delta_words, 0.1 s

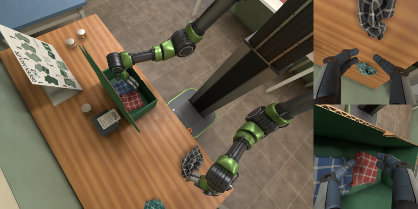R -50 849 411, 55 81 -22, 62 -57 -54, 47, tips 0 -33 146, 12 31 147, -12 32 147. L 277 783 -128, -31 95 -2, 75 23 -62, 33, tips 0 26 146, 12 -24 147, -12 -25 147. Base. Camera 934, 11 94 32, 99 -12 0

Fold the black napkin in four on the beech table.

R left 5 up 32 near 5 tipnear 3 cw 5 tipleft 5 open 1t500500500i500499500m500500500 L right 0 open 1t500500500i500500500m500500500 B500500500
